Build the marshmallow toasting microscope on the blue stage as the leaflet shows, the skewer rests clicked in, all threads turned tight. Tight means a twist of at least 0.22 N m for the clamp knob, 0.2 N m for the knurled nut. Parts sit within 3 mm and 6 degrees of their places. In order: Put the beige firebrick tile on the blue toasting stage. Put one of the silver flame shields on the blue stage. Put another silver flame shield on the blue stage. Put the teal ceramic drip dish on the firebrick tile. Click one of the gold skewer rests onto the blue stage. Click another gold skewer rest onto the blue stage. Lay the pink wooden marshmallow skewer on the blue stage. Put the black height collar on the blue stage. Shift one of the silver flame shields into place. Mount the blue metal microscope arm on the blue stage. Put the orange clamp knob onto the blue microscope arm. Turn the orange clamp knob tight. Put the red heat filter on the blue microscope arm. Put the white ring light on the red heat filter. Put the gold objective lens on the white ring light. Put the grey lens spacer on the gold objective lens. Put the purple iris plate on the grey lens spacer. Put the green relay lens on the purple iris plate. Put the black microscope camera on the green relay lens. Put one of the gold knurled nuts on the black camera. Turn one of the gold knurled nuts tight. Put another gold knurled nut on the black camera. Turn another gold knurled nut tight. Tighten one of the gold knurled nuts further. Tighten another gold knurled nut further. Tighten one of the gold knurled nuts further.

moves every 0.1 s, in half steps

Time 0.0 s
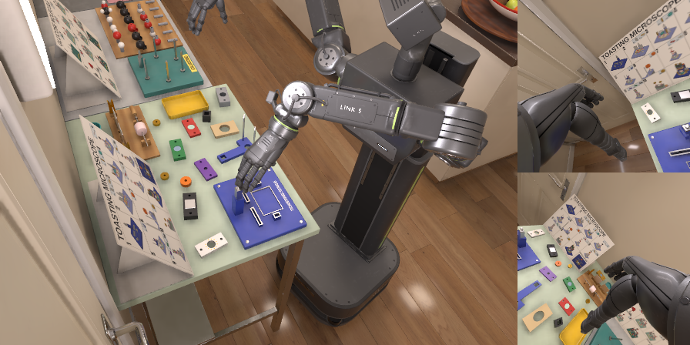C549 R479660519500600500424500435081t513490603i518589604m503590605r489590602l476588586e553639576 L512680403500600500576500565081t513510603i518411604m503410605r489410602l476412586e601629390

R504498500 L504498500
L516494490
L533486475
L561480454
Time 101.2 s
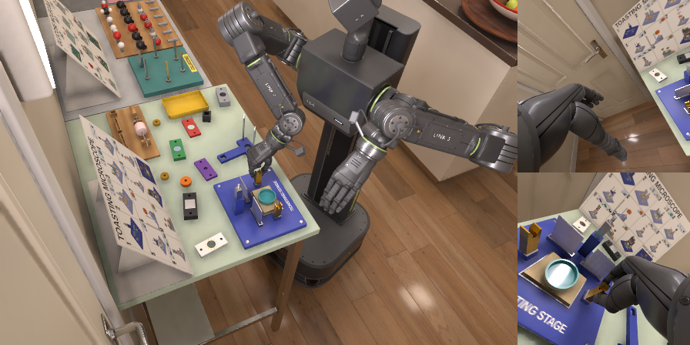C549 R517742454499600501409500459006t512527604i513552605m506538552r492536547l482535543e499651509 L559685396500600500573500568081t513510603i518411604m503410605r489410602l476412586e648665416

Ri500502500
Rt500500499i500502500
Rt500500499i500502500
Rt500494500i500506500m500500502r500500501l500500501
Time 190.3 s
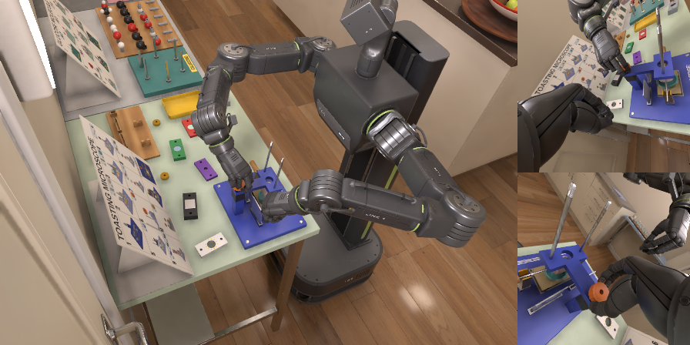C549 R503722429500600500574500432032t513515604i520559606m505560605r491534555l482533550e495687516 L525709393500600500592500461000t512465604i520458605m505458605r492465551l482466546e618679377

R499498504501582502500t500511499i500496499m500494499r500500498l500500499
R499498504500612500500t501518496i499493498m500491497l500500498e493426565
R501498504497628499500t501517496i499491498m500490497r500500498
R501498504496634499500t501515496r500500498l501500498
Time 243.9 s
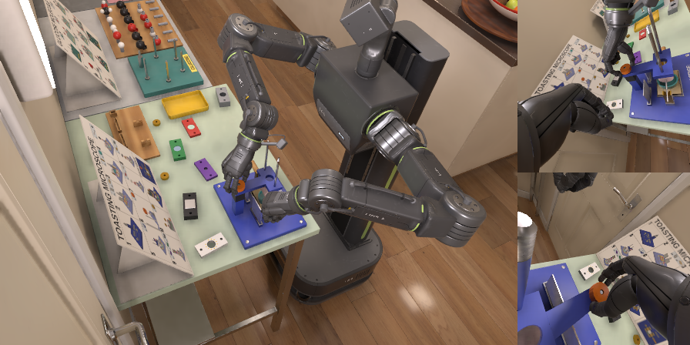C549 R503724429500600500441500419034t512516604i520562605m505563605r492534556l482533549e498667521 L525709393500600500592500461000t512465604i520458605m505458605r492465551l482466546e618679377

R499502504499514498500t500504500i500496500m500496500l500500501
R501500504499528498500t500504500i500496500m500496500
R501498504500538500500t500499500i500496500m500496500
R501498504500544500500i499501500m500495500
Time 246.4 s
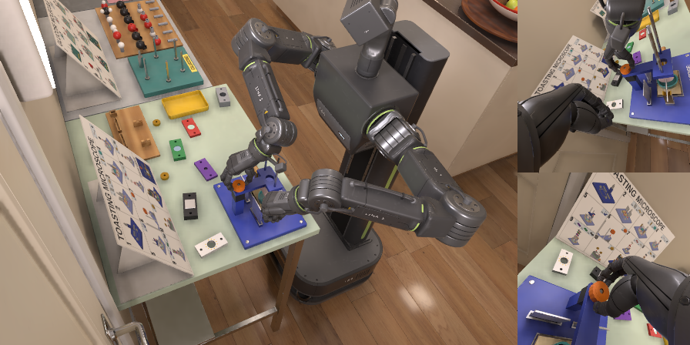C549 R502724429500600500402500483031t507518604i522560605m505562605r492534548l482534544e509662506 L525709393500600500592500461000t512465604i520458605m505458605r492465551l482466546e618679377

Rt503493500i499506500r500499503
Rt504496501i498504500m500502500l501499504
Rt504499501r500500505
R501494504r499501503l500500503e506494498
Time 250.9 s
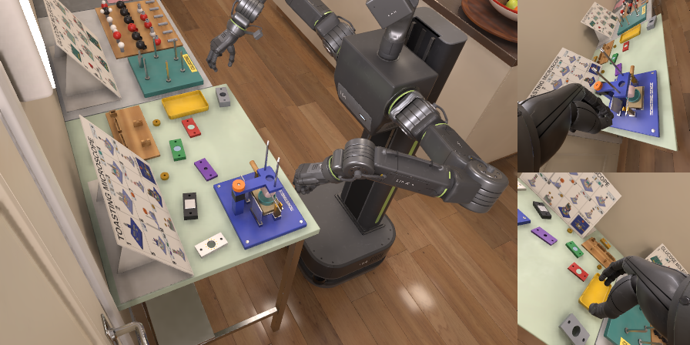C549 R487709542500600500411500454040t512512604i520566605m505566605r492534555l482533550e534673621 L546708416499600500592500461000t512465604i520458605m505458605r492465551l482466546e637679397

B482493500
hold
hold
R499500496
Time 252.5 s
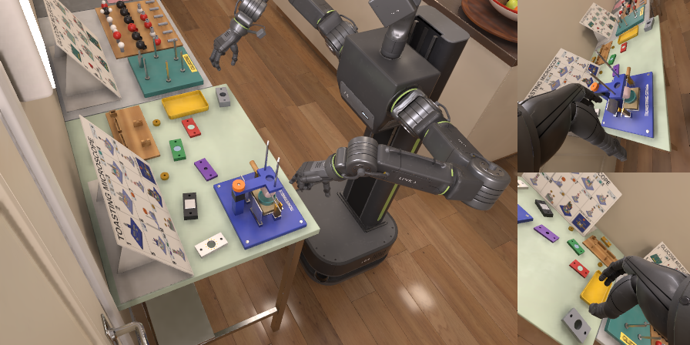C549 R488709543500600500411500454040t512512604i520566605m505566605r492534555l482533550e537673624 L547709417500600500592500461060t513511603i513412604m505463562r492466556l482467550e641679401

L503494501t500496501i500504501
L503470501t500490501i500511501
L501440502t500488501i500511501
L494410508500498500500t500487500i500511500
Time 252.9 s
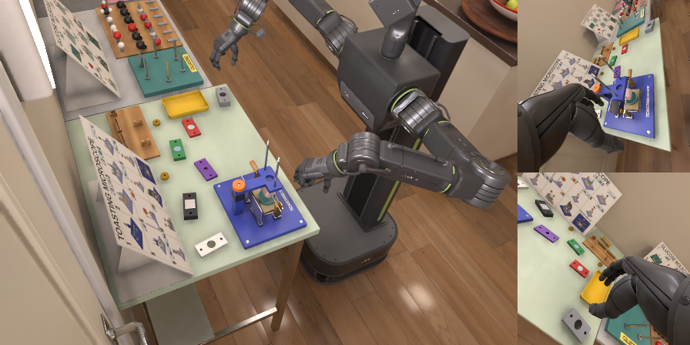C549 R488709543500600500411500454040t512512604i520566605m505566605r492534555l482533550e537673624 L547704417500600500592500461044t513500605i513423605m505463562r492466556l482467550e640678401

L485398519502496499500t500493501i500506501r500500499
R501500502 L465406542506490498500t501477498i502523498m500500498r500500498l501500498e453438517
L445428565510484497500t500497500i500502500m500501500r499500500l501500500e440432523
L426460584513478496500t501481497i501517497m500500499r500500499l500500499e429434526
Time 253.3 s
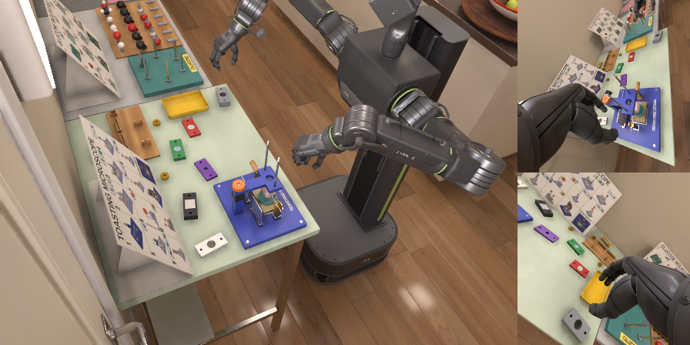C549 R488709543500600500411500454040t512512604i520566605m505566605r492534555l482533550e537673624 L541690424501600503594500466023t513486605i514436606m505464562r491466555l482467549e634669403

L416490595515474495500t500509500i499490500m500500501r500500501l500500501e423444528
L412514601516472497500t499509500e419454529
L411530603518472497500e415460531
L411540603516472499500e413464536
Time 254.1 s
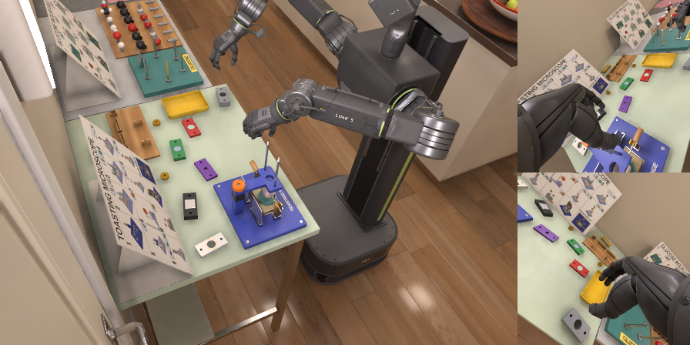C549 R488709543500600500411500454040t512512604i520566605m505566605r492534555l482533550e537673624 L513699456502598521600499495035t512493604i513429605m505463562r492466555l482467550e607656415

L415560598518474503500e404486561
L417564597518474503500e404490568
L419566596516474503500
L420570594516474503500
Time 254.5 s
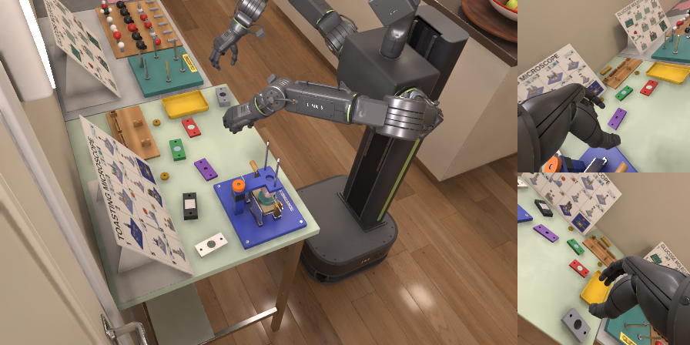C549 R488709543500600500411500454040t512512604i520566605m505566605r492534555l482533550e537673624 L499709472498595530600499509035t512493604i513429605m505463562r492466555l482467550e592653425

L420574592516474505500
L422576591516476505500e407532577
L423580591514476506500e408556568
L423580591514476506500e409582558
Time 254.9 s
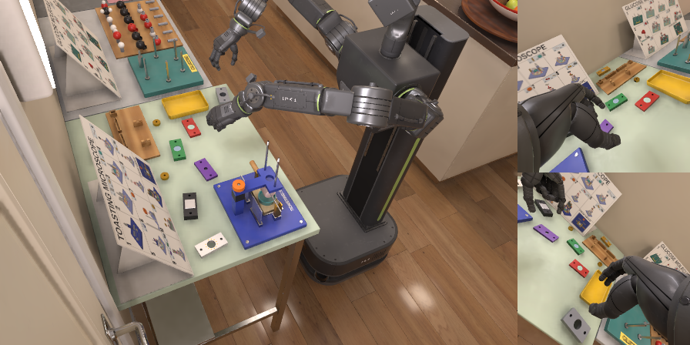C549 R488709543500600500411500454040t512512604i520566605m505566605r492534555l482533550e537673624 L486721487493593537598499522035t512493604i513429605m505463562r492466555l482467550e577657438

L425582588514476506500e412602554
L423582589515476508500e418612559
L424582586515474508500e426612571
L425582588515474508500e433618581
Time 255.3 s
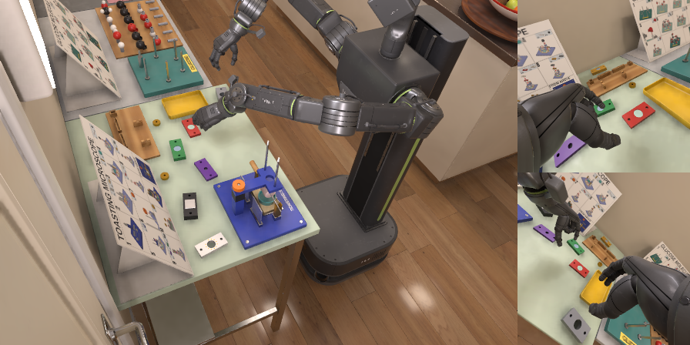C549 R488709543500600500411500454040t512512604i520566605m505566605r492534555l482533550e537673624 L473734501485590542594499534035t512493604i513429605m505463562r492466555l482467550e564673447

L428582585513476508500e445630584
L440578571511480509500e459626576
L457568549509484508500e473610561
L475548527e487574540
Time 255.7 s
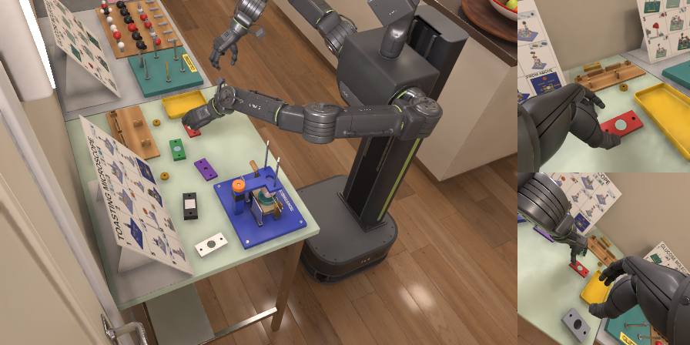C549 R488709543500600500411500454040t512512604i520566605m505566605r492534555l482533550e537673624 L463745512478586545590500543035t512493604i513429605m505463562r492466555l482467550e556692459

L489526512503494503500
hold
L502502499
hold
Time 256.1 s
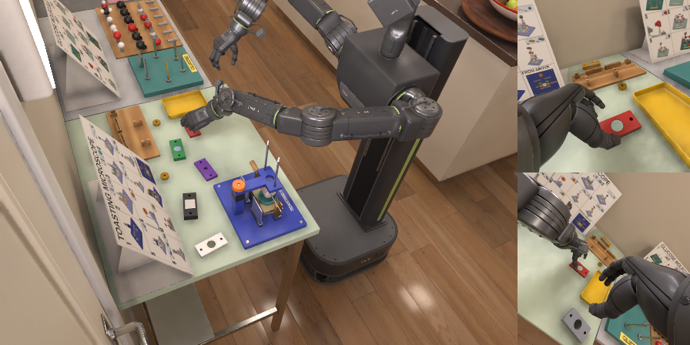C549 R488709543500600500411500454040t512512604i520566605m505566605r492534555l482533550e537673624 L462747513477586546589500545035t512493604i513429605m505463562r492466555l482467550e556696461

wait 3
L503498497
L505498494
hold
L505498494
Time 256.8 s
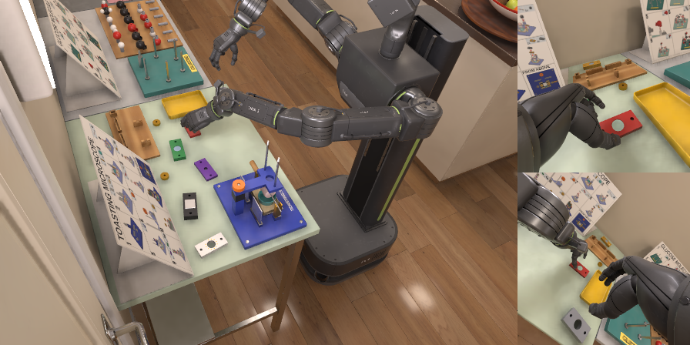C549 R488709543500600500411500454040t512512604i520566605m505566605r492534555l482533550e537673624 L462747513477586546589500545035t512493604i513429605m505463562r492466555l482467550e556696461

hold
hold
hold
L504518501e499524504
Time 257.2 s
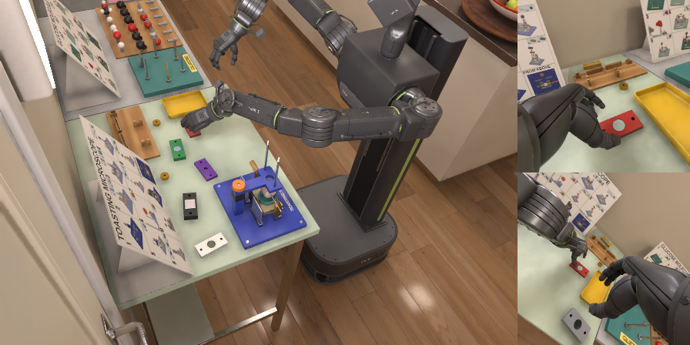C549 R488709543500600500411500454040t512512604i520566605m505566605r492534555l482533550e537673624 L462747512477586546589500545035t512493604i513429605m505463562r492466555l482467550e556696461

L503536503500498500500e500542508
L503550503e501556510
L503548501e503556510
L504536501
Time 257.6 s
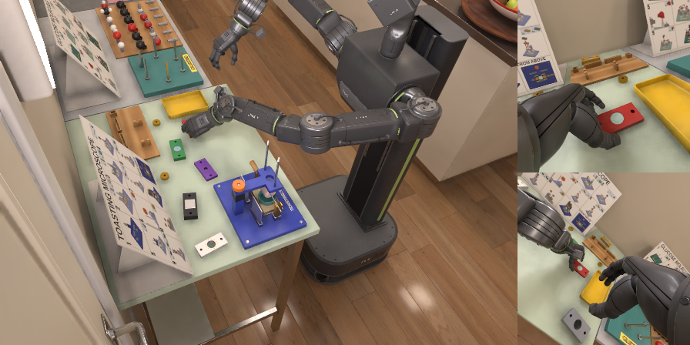C549 R488709543500600500411500454040t512512604i520566605m505566605r492534555l482533550e537673624 L463755513477586546589500546035t512493604i513429605m505463562r492466555l482467550e556703461

hold
hold
L504502499
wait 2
Lt499494500i499505500
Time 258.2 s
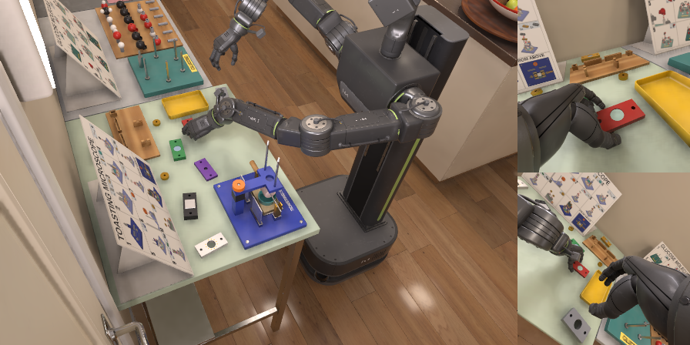C549 R488709543500600500411500454040t512512604i520566605m505566605r492534555l482533550e537673624 L463756513477586546589500546034t513493604i513429605m505463562r492466555l482467550e556706461

hold
Li500505500
Lt499495500i500505500
Li500505500
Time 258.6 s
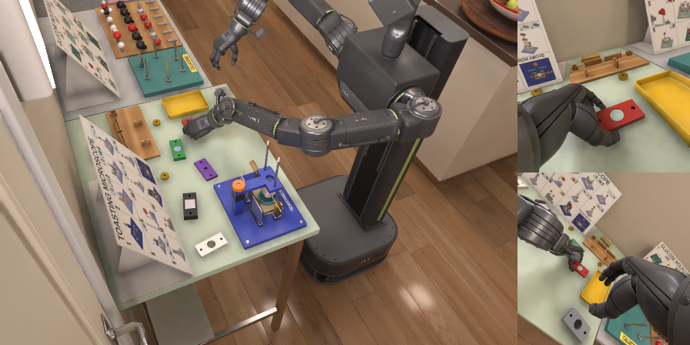C549 R488709543500600500411500454040t512512604i520566605m505566605r492534555l482533550e537673624 L463756513476586546589500546028t514488605i513433605m505463562r492466555l482467550e556706461

Lt499496500i500505500
Lt499496500i500505500
Lt499496500i500505500
Lt499496500i500505500
Lt499499500i500502500
Lt499493499i500507499m500500499r500500499l500500499
Lt499487497i501513497m500500497r500500497l500500498
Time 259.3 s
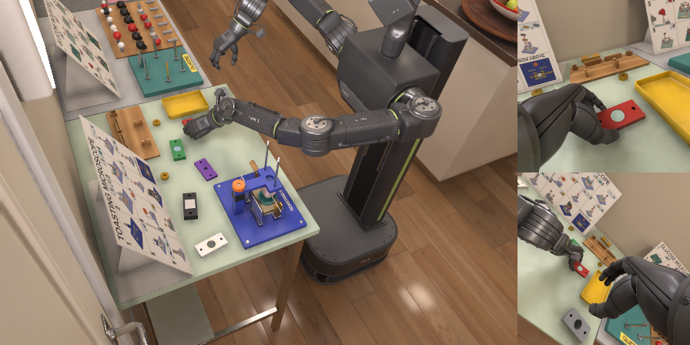C549 R488709543500600500411500454040t512512604i520566605m505566605r492534555l482533550e537673624 L463756513476586546589500546023t514486605i513436606m505463562r492466555l482467549e556706461

Lt500484497i502516497l501500498
Lm500500497l501500498
L504486499t500484497i502516497m500500497r500500498l501499498
L504458499i501516496r500500498e503498491
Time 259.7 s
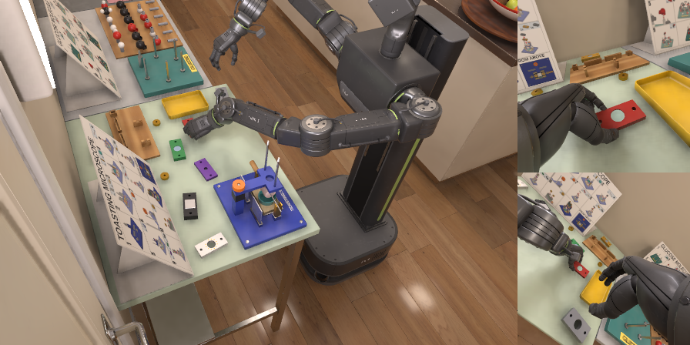C549 R488709543500600500411500454040t512512604i520566605m505566605r492534555l482533550e537673624 L463756513476586545589500546022t513485604i514438606m505463558r492466552l483467547e556706461

L508426493t500487498i501513497m500500497r500500498l500500498e506498477
L517398480503500501500t501491499i500509499r500500498l500500498e508482458
L530386463t501492499i500507499m500500498r500500498
L543384449t501490498i500509498m500500498r500499498l500499498
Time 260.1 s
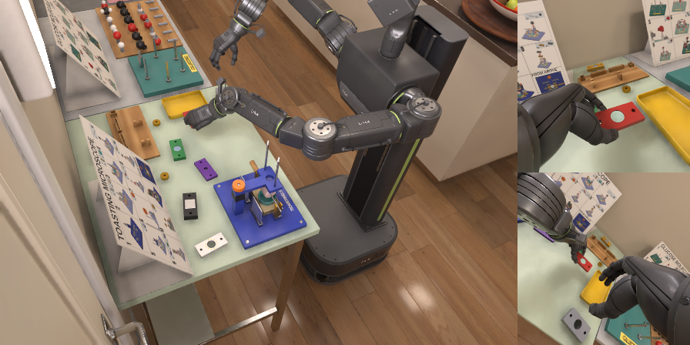C549 R488709543500600500411500454040t512512604i520566605m505566605r492534555l482533550e537673624 L465741510476585546589500546023t513485605i512437606m506463555r492466549l482466545e557703455

L555390435503502501500t501489498i501511498
L566398423t501487498i502513498m500499498r500499499
L575408412502504499500t501486497i502514497r500499499l500499499e553454394
L582416406502504499500t501484497i502516496
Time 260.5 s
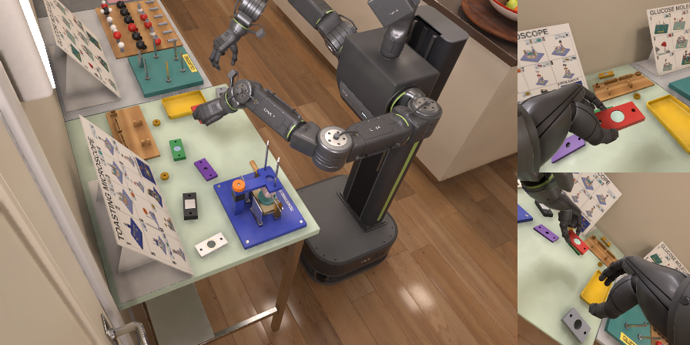C549 R488709543500600500411500454040t512512604i520566605m505566605r492534555l482533550e537673624 L475725498475585547589501545023t513485604i513438605m505462553r492465548l482465543e563696440

L584420401
L586422400504504499500r499499499
L586424398
L586424398e588470414
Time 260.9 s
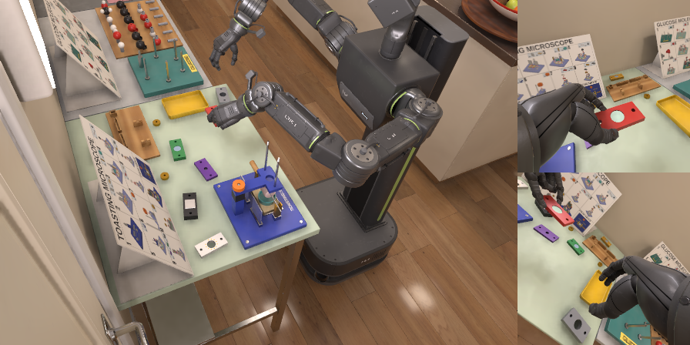C549 R488709543500600500411500454040t512512604i520566605m505566605r492534555l482533550e537674624 L488713482476584548590500544023t513485604i513438605m505462553r491464547l482465543e575691424

L586426398503502501500e591472422
L586426398503504501500e593474429
L586426398e599472436
L586426398504504499500e600474444
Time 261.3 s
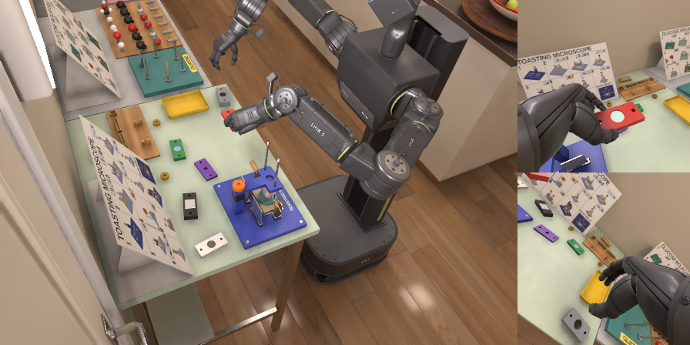C549 R488709543500600500411500454040t512512604i520566605m505566605r492534555l482533550e537673624 L500701466475583549590501543023t513485604i513438605m505462553r491464547l482465543e589687411

L586424398e602480450
L586424398e600486456
L586426400502502499500e594490465
L586424400503504501500e592490472
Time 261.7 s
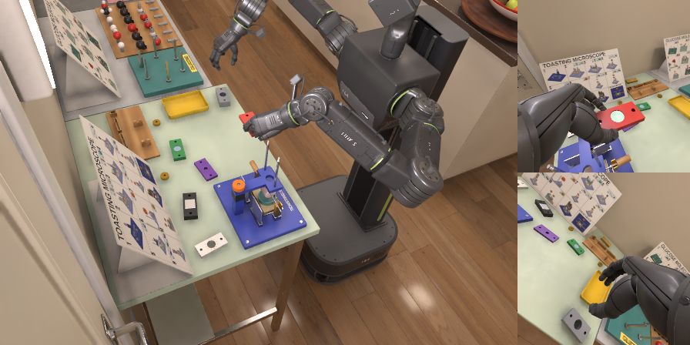C549 R488709543500600500411500454040t512512604i520566605m505566605r492534555l482533550e537673624 L513690450476583551591501542023t513485604i513438605m505462553r491464547l482465543e605684404

L583444403
L578476409
L563516426504502499500
L541550452
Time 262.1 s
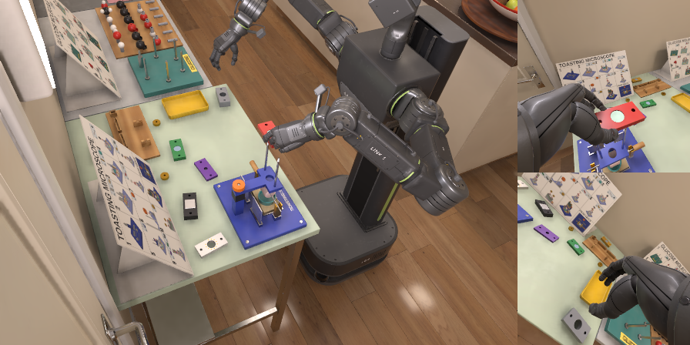C549 R488709543500600500411500454040t512512604i520566605m505566605r492534555l482533550e537673624 L525686436476582552591500541023t513485604i513438605m505462553r491464547l482465543e619685400

L521558475
Lt501489498i501510498
L504520499t501493499i500506499
Lm500500501r500500501l500500501
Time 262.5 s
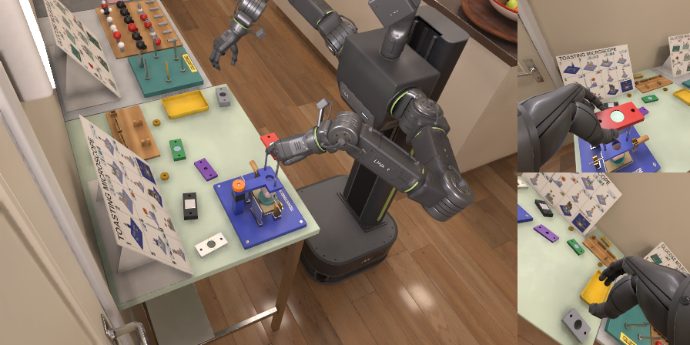C549 R488709543500600500411500454040t512512604i520566605m505566605r492534555l482533550e537673624 L526693434477581553591500541023t514485604i512437605m505462553r491464547l482465543e624689399

Li501507499l500501501
Lm500501502
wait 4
L501498502
hold
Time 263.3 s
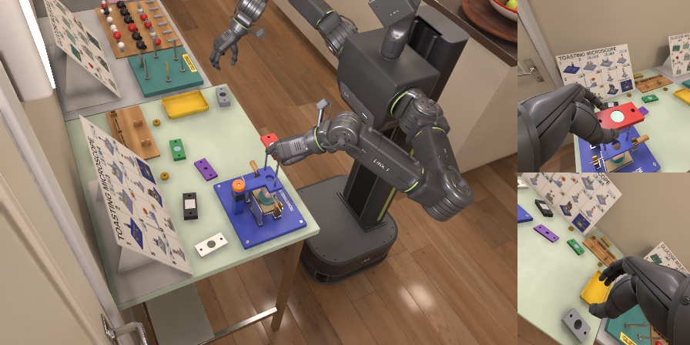C549 R488709543500600500411500454040t512512604i520566605m505566605r492534555l482533550e537673624 L526693434477582553591500541023t514485604i513437605m505463555r491464548l481466544e624689399

hold
hold
L503506501504502505500
L504512501505504509500
L504518499
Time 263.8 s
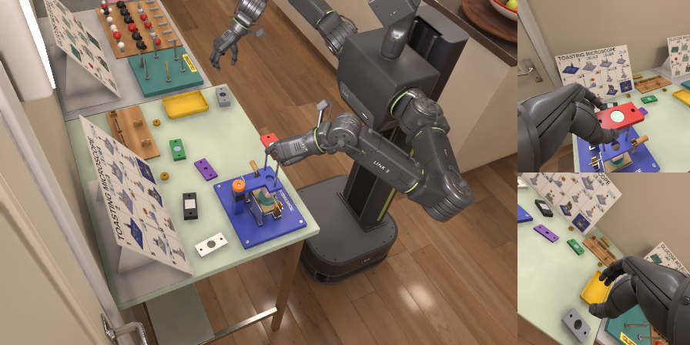C549 R488709543500600500411500454040t512512604i520566605m505566605r492534555l482533550e537673624 L526694434476580554592501540023t514485604i513437605m505463555r491464548l481466544e625690399

L504518499504502505500
hold
hold
hold
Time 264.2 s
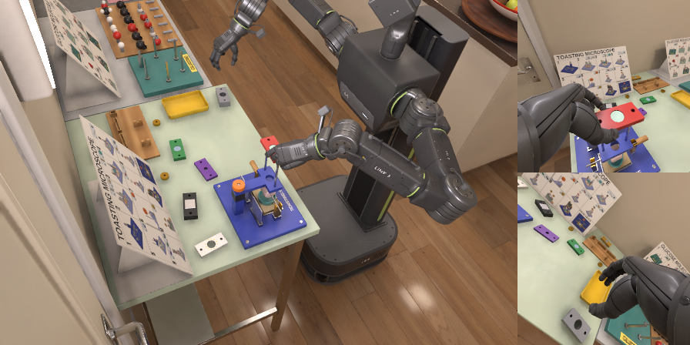C549 R488709543500600500411500454040t512512604i520566605m505566605r492534555l482533550e537673624 L526696434474579556592502539023t514485604i513437605m505463555r491464548l481466544e626691399

hold
L503514501
L503528501502502499500
L503546501
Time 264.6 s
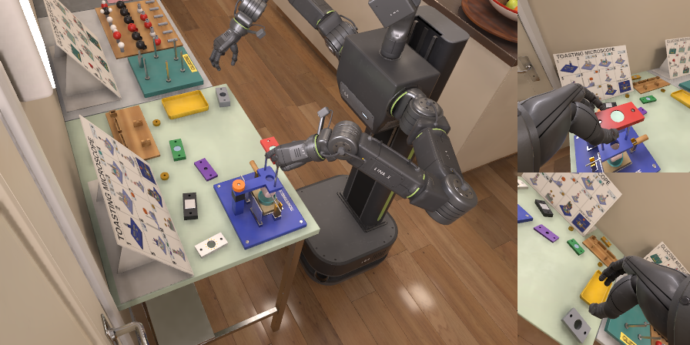C549 R488709543500600500411500454040t512512604i520566605m505566605r492534555l482533550e537673624 L526698434474579556592502539023t514485604i513437605m505463555r491464548l481466544e627692399

L503558501
L503566501
L503568501
L503568501
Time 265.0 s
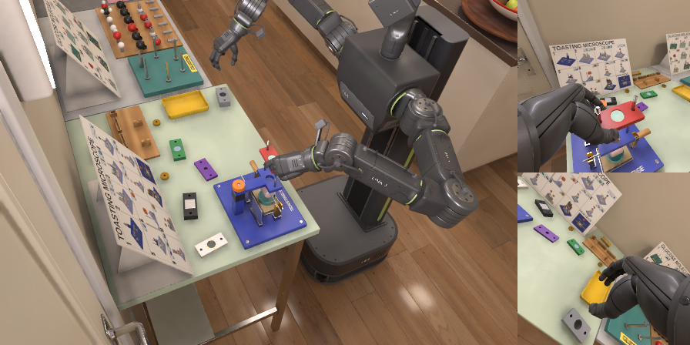C549 R488709543500600500411500454040t512512604i520566605m505566605r492534555l482533550e537673624 L526708434475579556592502539023t514485604i513437605m505463555r491464548l481466544e629695398

L503570501e510514499
L503568501
L503564501
L503554501
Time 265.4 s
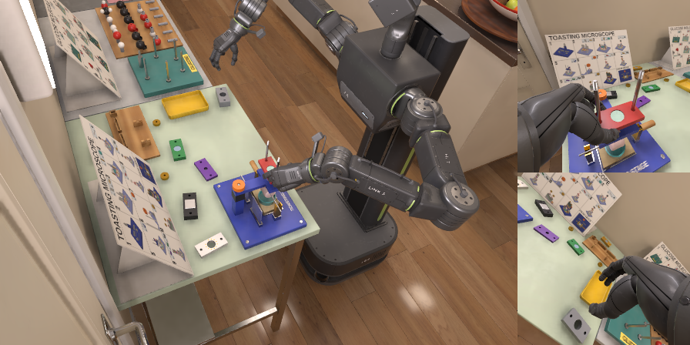C549 R488709543500600500411500454040t512512604i520566605m505566605r492534555l482533550e537673624 L526719434475579557592501539023t514485604i513437605m505463555r491464548l481466544e631698398

L503542501
L503526501
Lt499493499r500500501l501500501
L503504501
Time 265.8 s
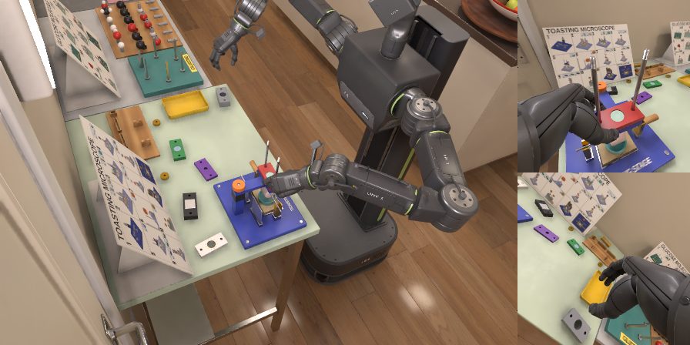C549 R488709543500600500411500454040t512512604i520566605m505566605r492534555l482533550e537673624 L526724434475579557592502539023t514485604i513437605m505463555r491464548l482466544e631699398

hold
hold
Lt500495499i501506499
Lt500498500i500502500
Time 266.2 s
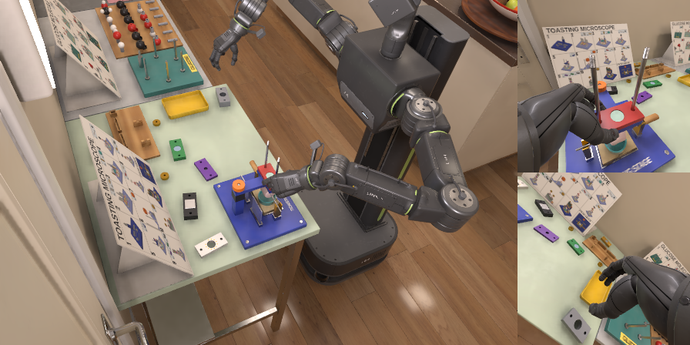C549 R488709543500600500411500454040t512512604i520566605m505566605r492534555l482533550e537673624 L526724434475579556592501539023t514485604i513437605m505463555r491464549l482466545e631699398

Lt500501500i500499500
Lt500501500i500499500
Lt500502500i500498500
Lt500503500i500498500
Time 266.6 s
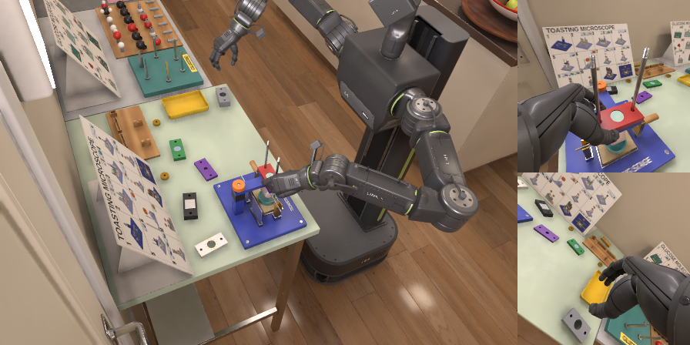C549 R488709543500600500411500454040t512512604i520566605m505566605r492534555l482533550e537673624 L526724434475579556592501539026t514487604i512434605m505463555r491464549l482466545e631699398

Lt500505500i500495500m500500501r500500501l500500501
Lt499504500m500500504l500501502
Lt499503500m500500505r500500502l500501503
Lm500500505r500502503
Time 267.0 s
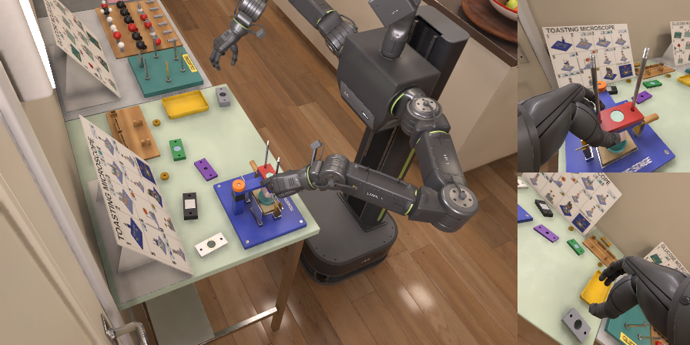C549 R488709543500600500411500454040t512512604i520566605m505566605r492534555l482533550e537673624 L526724434475579557592501539032t513492605i512430605m505463559r491464551l482467547e631699398

L502494499497500499500m500500504r500502504l501501502
L503474491493500498500l501501502
L506452477487500493500l500500501
L509428455476500491500r500500502l500500501
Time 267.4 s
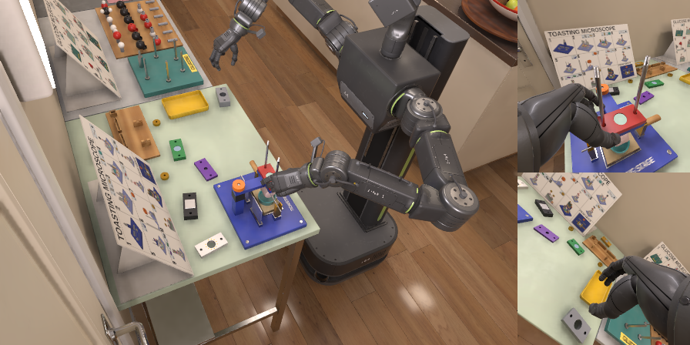C549 R488709543500600500411500454040t512512604i520566605m505566605r492534555l482533550e537673624 L527720432477581553592501539033t513492605i512430605m505463562r491466554l482467549e631698398

L515414439466500485500l500500501
L523406432461500483500
L530404436459500481500
L543404449456500480500e487450504
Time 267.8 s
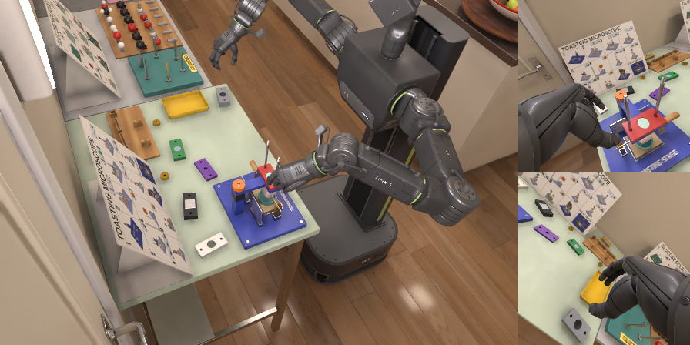C549 R488709543500600500411500454040t512512604i520566605m505566605r492534555l482533550e537673624 L530707421484592535592501538033t513492605i512430605m505463562r491466556l482468550e629693398

L556406464456500480500e498438507
L567408481456500480500e514424510
L574412494459500481500e529404518
L572424503461500483500e544394526
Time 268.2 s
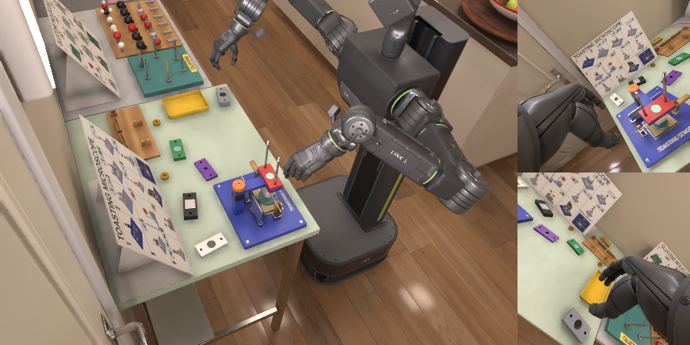C549 R488709543500600500411500454040t512512604i520566605m505566605r492534555l482533550e537673624 L540693417494599513593501538033t513492605i512430605m505463562r491466556l482467550e630682400

L566438503468500485500e547398531
L549458502477500488500e539426525
L530476501e522456516
L515490500
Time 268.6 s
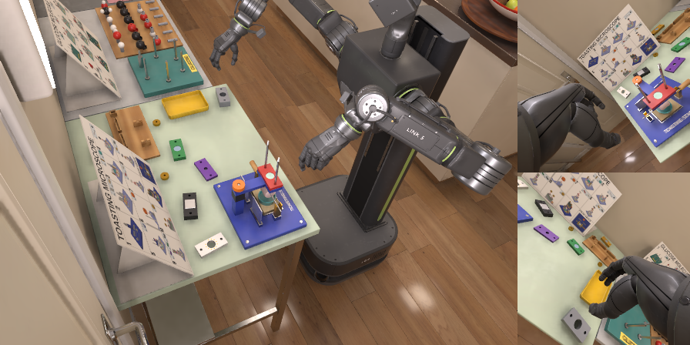C549 R488709543500600500411500454040t512512604i520566605m505566605r492534555l482533550e537673624 L548686417500600501593500538033t513492605i512430605m505463562r491466556l482467550e637669404

L506496500497498499500
hold
L503498501
hold
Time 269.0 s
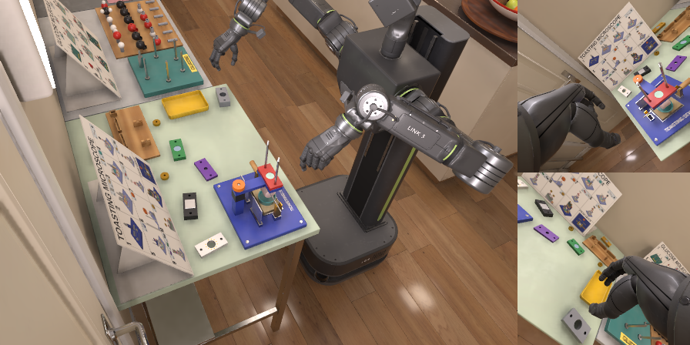C549 R488709543500600500411500454040t512512604i520566605m505566605r492534555l482533550e537673624 L548686417500600500592500538033t513492605i512430605m505463562r491466556l482467550e637668404

B500503500
B499509498
B499516497
B498524495
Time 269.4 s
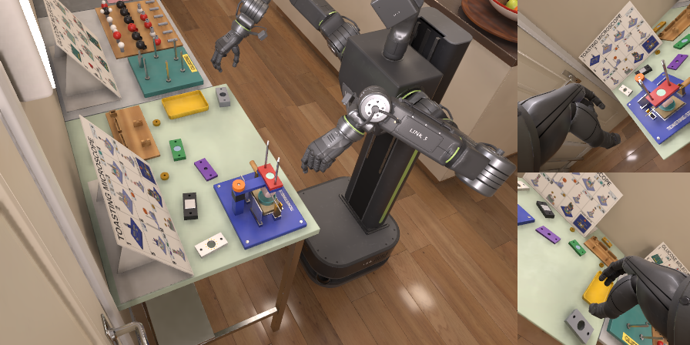C549 R490709540500600500411500454040t512512604i520566605m505566605r492534555l482533550e539673622 L549686414500600500593500538033t513492605i512430605m505463562r491466556l482467550e638668401

B497533494
B497540493
B497547492
B496553490
